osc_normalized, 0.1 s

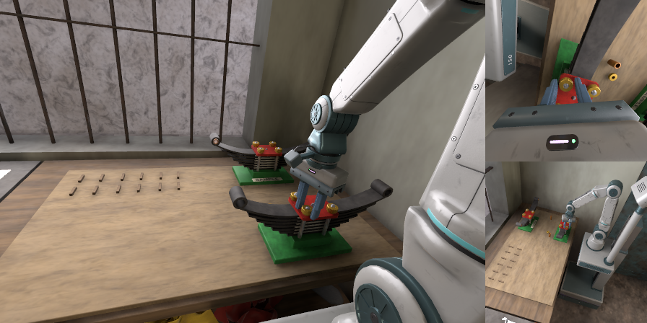R 345 -36 144, 0 0 -100, 93 38 0, 34. Base. Camera -32 256 462, 86 -27 -44, -25 -96 11

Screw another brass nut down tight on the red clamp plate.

[0.000, 0.000, 0.000, -0.001, 0.001, -0.032, 0.56, 0.000, 0.000, 0.000]
